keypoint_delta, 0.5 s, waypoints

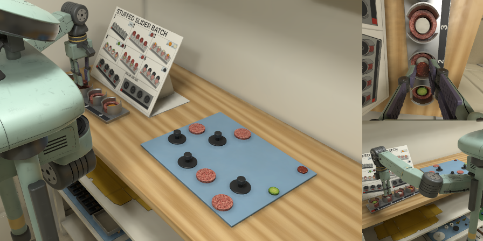R -350 681 1331, 0 100 0, -70 0 -71, 25. Base. Camera 757, 1 54 84, 100 -2 0

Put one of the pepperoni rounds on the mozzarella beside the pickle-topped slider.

R501510501513500513485499484 B499500500
